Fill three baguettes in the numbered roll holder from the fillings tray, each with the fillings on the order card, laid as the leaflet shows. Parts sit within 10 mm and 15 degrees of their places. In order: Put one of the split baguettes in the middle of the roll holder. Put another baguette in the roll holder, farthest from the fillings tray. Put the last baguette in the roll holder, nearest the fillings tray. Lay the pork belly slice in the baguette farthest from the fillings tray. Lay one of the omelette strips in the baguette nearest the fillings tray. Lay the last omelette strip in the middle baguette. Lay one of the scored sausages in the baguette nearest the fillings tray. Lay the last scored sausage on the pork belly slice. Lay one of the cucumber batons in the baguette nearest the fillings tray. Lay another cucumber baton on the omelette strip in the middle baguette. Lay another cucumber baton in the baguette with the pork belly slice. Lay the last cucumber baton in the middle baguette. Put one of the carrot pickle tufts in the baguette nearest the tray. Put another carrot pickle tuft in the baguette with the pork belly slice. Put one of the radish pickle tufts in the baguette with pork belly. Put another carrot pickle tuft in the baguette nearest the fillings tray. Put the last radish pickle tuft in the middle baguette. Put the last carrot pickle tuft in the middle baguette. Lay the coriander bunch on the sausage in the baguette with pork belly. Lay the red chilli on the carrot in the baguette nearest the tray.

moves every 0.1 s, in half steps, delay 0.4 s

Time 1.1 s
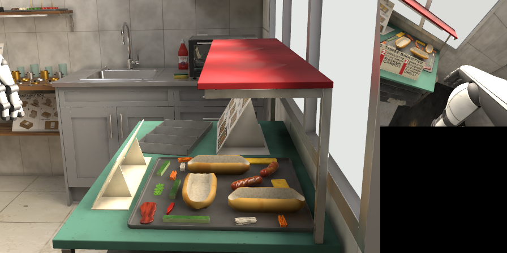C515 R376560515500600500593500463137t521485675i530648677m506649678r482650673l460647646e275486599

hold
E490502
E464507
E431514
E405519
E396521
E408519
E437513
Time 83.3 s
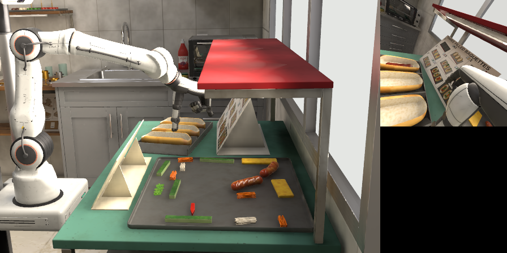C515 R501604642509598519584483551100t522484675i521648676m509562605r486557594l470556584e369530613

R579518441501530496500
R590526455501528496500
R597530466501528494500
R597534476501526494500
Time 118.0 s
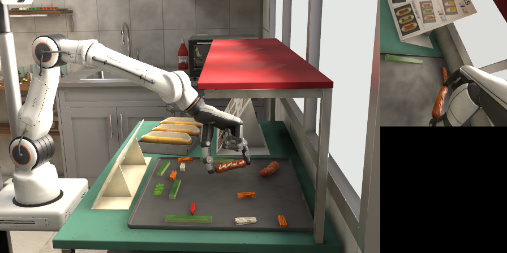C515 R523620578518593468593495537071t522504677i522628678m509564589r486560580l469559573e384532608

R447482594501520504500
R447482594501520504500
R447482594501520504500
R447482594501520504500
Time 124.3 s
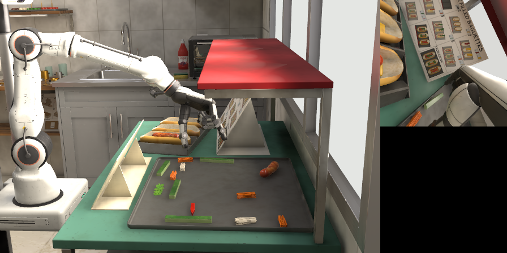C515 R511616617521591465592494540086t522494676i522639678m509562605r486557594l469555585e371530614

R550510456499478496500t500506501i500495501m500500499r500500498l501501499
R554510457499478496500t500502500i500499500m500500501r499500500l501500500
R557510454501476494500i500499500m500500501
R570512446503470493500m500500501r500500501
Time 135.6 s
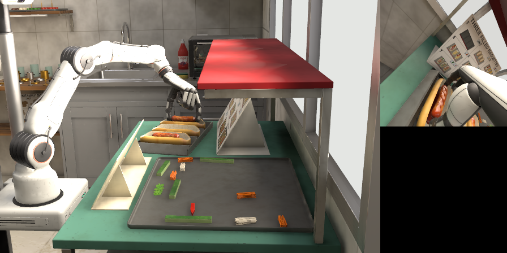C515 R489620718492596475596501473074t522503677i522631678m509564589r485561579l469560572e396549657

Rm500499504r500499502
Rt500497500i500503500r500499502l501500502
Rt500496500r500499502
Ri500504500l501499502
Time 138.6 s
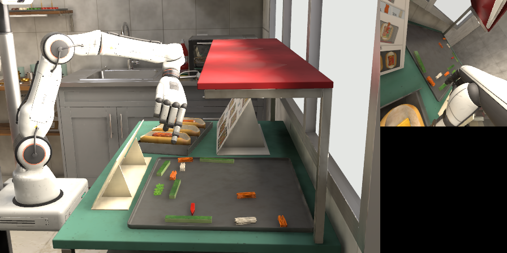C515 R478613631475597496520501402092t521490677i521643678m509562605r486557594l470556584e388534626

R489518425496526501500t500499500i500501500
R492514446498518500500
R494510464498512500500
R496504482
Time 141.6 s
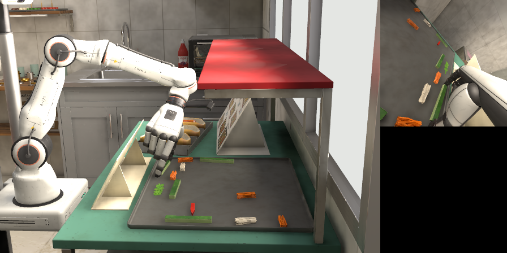C515 R474629599474596505480500402079t522498677i521634678m509562605r486557594l470556584e394536618

Ri500494500m500500495r500500496l501501496
Ri500495500r500500496
R498502500t500508501i500498500m500500496r500501496l500501497
Ri500500499m500500496r500501496l500501497
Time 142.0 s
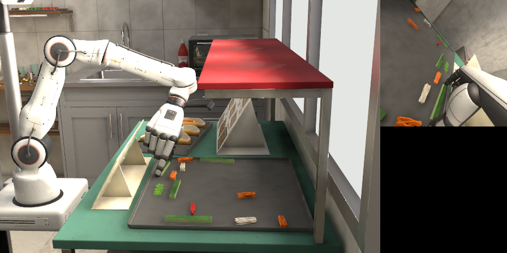C515 R474629599474596505480500402078t521500677i521636680m509562601r486557590l470556581e394536617

Ri501500499m500500496r500501496l500501497
Ri501500499m500500496r500501496l500501497
Ri501500499m500500496l500501497
Ri501500499m500501497r499502498
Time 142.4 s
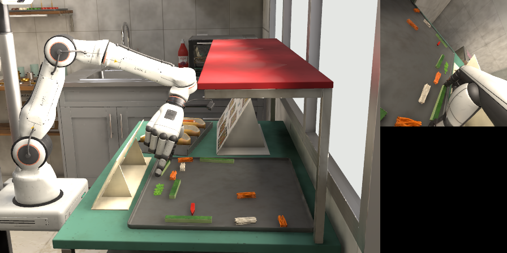C515 R474629599474596505481500402077t521499677i521633680m509562595r486558585l470558577e394536618

hold
Ri500500499m500502499r499502498
Rt500504500m500500499r500500499
Rt500499500m500499501r501499501
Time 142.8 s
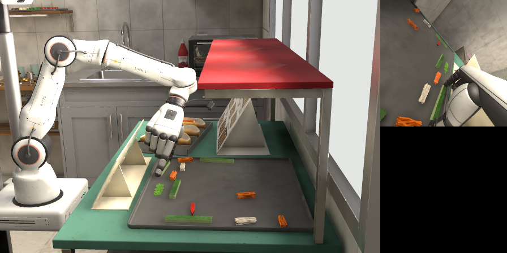C515 R474629599474596505480500402077t521500677i521633680m509563590r486560581l469559573e394536618

Ri500501500
Rt500499500i500503499
Rt500499500i500505499
hold
Ri500505499
hold
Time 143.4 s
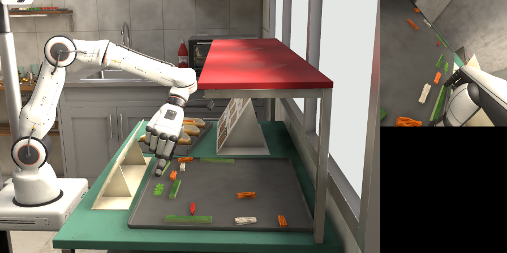C515 R474629599474596505480500402080t521497677i521633681m509562591r487559581l469559573e394536618

hold
hold
Ri500499500
hold
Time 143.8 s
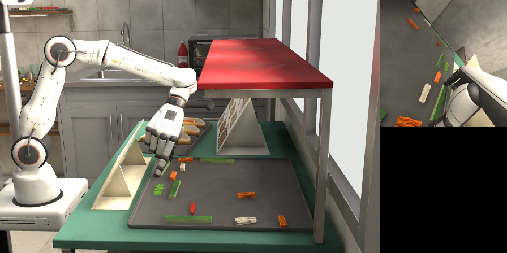C515 R474630599474596505480500402083t521496677i521638679m509562591r487559581l469559573e394536618

hold
hold
hold
hold
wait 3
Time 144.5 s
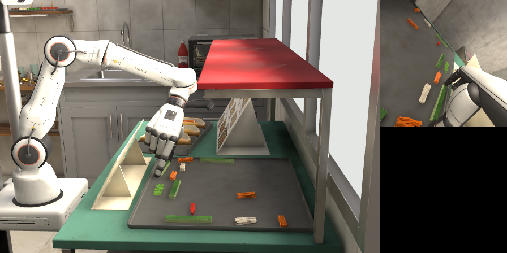C515 R474630599474596505480500402083t521496677i521637679m509562591r487559581l469559573e394536618

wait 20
R500488498
R500476498
R500468500t500497500i500501500m500500503r499499502l500499502
R500468500t500495500i500504499m500499508r499499503l500498505
R498472498t500495500m500500509r499498508l500498504
R496478499i500504499m500500509r500499507l501498507
R496486499m500500507r500500504l501499506
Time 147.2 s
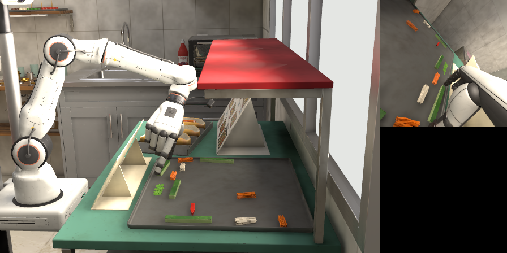C515 R474625599474596505481500402083t521495677i521637679m509562591r487559581l469559573e393535617

Ri501502500r500500503l501499506
Rr500500503l500500503
Rr500500503l501500502
R498502500m500500501r500500503
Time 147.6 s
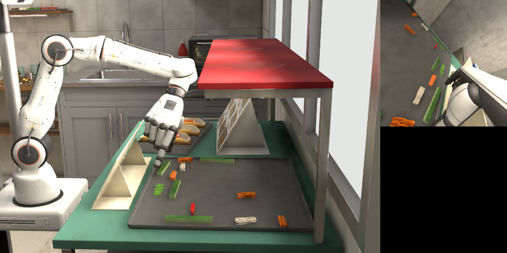C515 R474621599474597505481500402091t521490677i521642678m509562603r486557589l469556581e392535617

R498510500
R498520500
R498528500
R500530500
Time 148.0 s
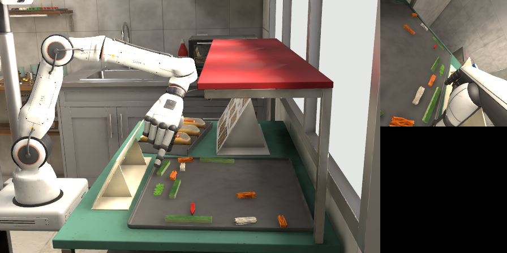C515 R474621599474596505480500402090t521490677i522641679m509562605r486557593l470556584e392535617

R500524500
R498518500
hold
R498502498
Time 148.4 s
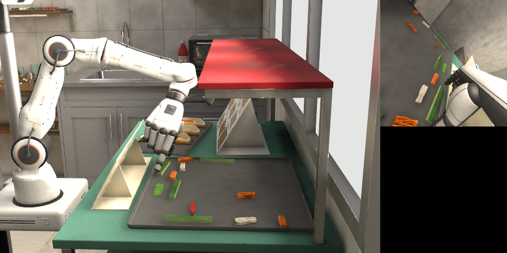C515 R474627599474596505480500402090t521490677i522641679m509562606r486557594l470556585e393535618

hold
Rt500506500i499497499
Rt500512500i499491499
Rt500512500i500491499
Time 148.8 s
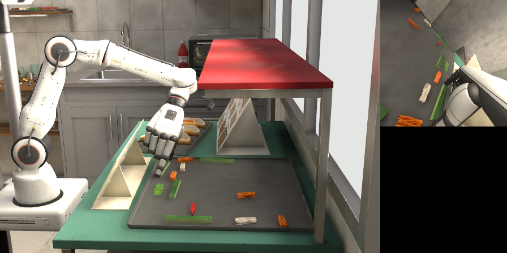C515 R474630599474596505480500402090t521490677i522641679m509562606r486557594l470556585e394536618

Rt500511500i500490500
Rt500501501i500498501m500500499r500500499
Rt500505501i500494502m500500496r500501496l500500497
Rt501506501i501493501m500499495r500500496l501500496
Rt501507501i501493501m500500495r500500496
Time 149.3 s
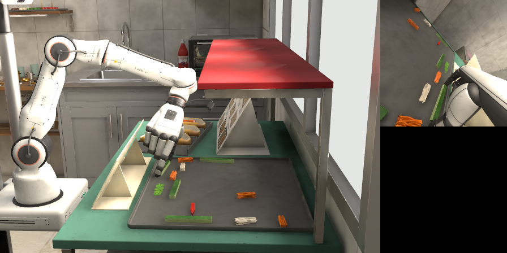C515 R474630599474596505480500402078t521499676i521634678m509562606r486557594l470556585e394536618

Rm500500495r500500496l501501496
Rt500508501i500493501m500500495r500500496
Rm500500496r500501496l500501497
R498492500m500500496r500501496l500501497
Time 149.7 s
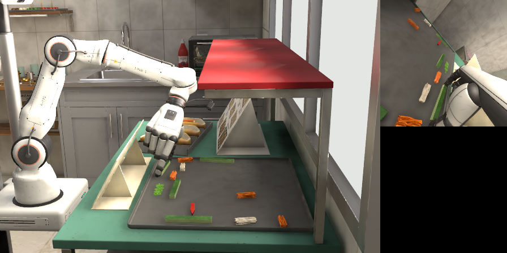C515 R474629599474596505480500402077t521499677i521633678m509561602r486557591l470556582e394536618

R500480502500498502500m500500496r500501496l500501497
R502474508500494502500m500500496r499501496l500501497
R503478514500488500500
R501484524500482500500m500502498r499502498l500501498
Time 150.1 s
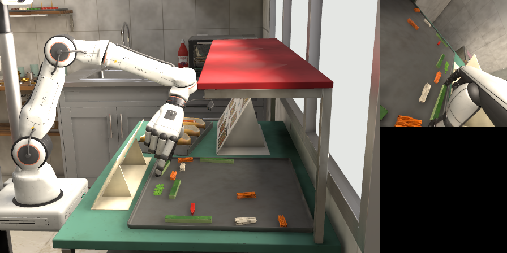C515 R474629599474596505480500402076t521500677i521633678m509561595r486558585l470557577e394536618

R502486536500474500500
R499484543500468500500
R497480550500466500500m500501499r500502498
R495478552500464498500
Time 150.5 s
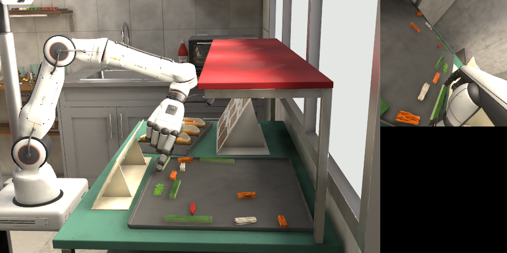C515 R475625601473596504487500401076t521500677i521633678m509562591r486558581l469558574e392535619

R494480555502462498500
R494480555502464500500
R494478555502464500500
R494480555502462500500
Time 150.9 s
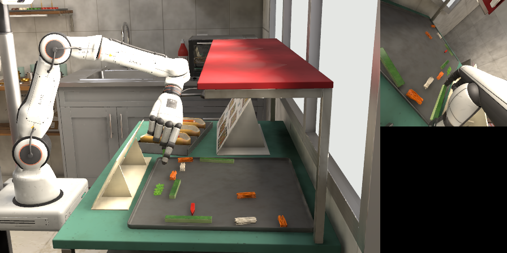C515 R475622610472596498508500400077t521500677i521633678m509563590r486560580l469559573e388533620

R492480555502462500500
R492480555502464498500
R492482555502464498500
R493484553502464500500
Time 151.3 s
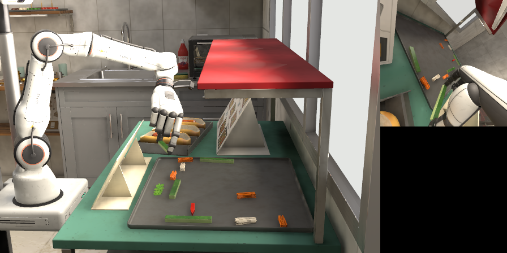C515 R474618622475596490536500407077t521500677i521633678m509564589r486561579l469559573e380531621

R493486553502464500500
R493488553504462499500
R493492551504462499500
R492496549502464500500
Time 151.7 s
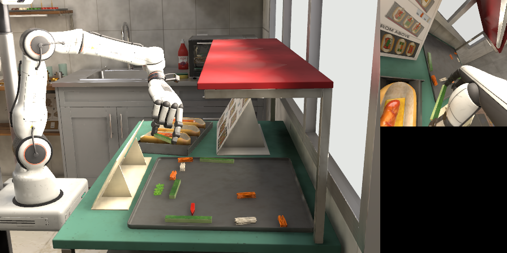C515 R473614634479596483561499421077t521500677i521633678m509564589r486561579l469559573e373530620

R492502549502464500500
R492504547504466499500
R492506539504470501500
R496506528504478501500t501507501
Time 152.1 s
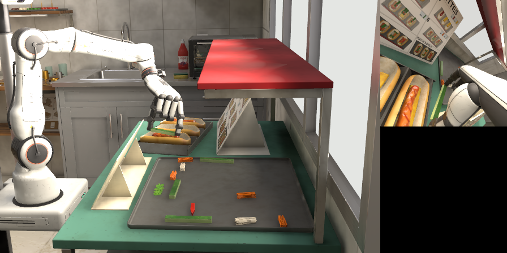C515 R472612647486596477584499445077t521500677i521633678m509564589r486561579l469559573e367530618

R498506519502484500500
R498502509502492500500
hold
R500498498
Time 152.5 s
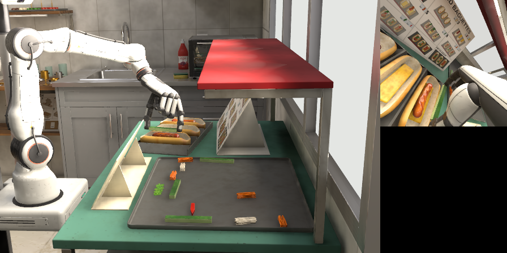C515 R471613657491596475594500467077t521500677i521633678m509564589r486561579l469559573e364529616

R500500498502500500500
hold
hold
hold
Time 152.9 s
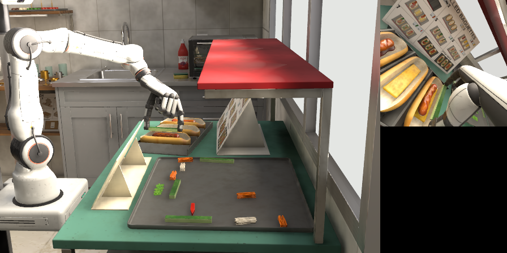C515 R471613659492596475596500472077t522500677i521633678m509564589r486561579l469559573e364529616

hold
R499498496
hold
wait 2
R502512500
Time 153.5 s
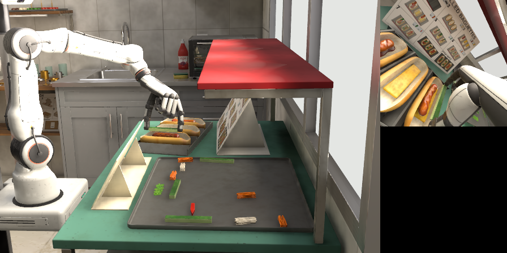C515 R471614659492597475596501472077t522500677i521633678m509564589r486561579l469559573e363529615

R502524502500498500500
R500526500
R498520498t500505500i500495500
R500512498t500502500i500498500
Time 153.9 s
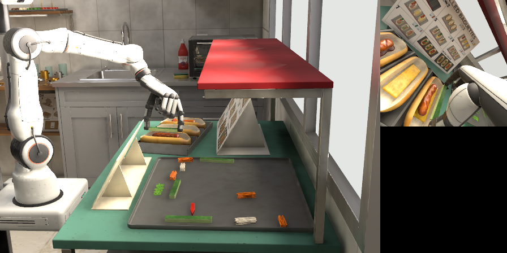C515 R471615659492597475596501472077t522500677i521633678m509564589r486561579l469559573e364529616

Rt500499500i500501500
Rt500499500i500501500
Rt500498500i500502500
Rt500498500i500502500
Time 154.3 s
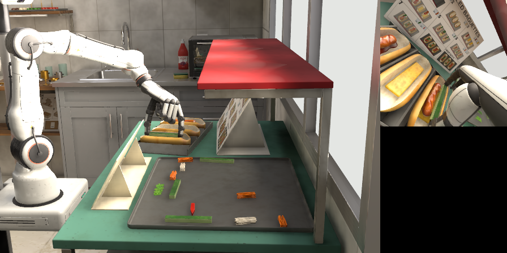C515 R471619659492597475596501473077t522500677i521633678m509564589r486561579l469559573e365529617

Rt500496501i500504501
Rt500497500m500499504r500499502l500499502
Rt500498500i500502500m500498509r500495505l501498505
Rt500499499m500497511r500499507l500498504
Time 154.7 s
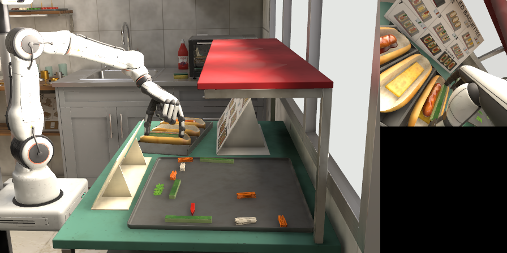C515 R471619659493597475596501473081t522497677i521636678m509564589r486561579l469559573e365529617

Ri500501499m500499510r500499505l501498507
Rm500500507r500502506
Rt500499500m500501504r500501505l501499506
Rr500500503l501500503
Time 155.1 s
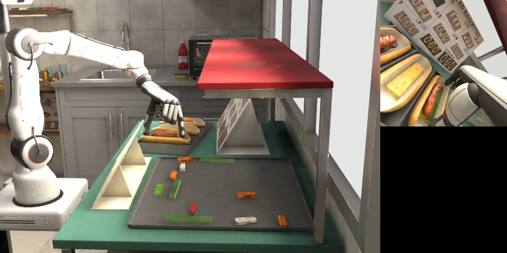C515 R471619659493597475596501473085t521494677i521639679m509561598r486558584l469557577e365529617

Rr500499502l501500502
R498496498m500500501r500499502
R496484499500500498500l500500501
R490472502503500495500r500499502
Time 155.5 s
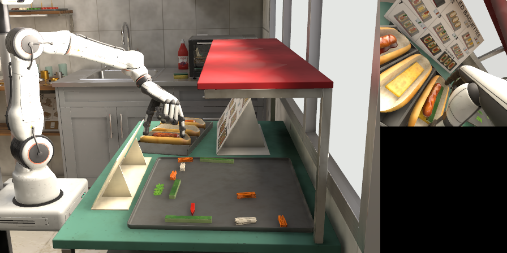C515 R471619659493597475596501473087t521493677i521640678m509562605r486559591l470556584e365529617

R477472509508500488500
R460480515512500479500
R451484519515498474500
R451490519515498474500
R466512512516498480500
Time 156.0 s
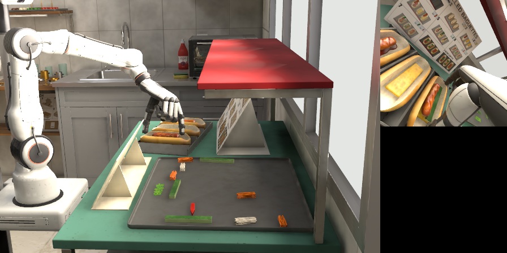C515 R470616660494597476596499473087t521493677i521640678m509562606r486558593l470556584e363529615

R484534502516498488500
R503534495511498495500
R515522493506498499500
R519510492
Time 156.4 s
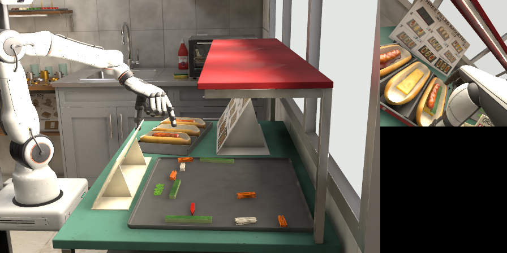C515 R461613665515598487595482473087t521493677i521640678m509562606r486557594l470556585e351531602

R517502492
R509498496
hold
hold
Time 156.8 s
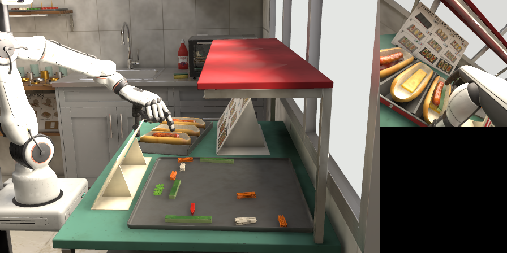C515 R462619665519598494594480473087t521493677i521640678m509562606r486557594l470556585e349531601

R503500497
R507500496t500502500
R509500496
R507500496
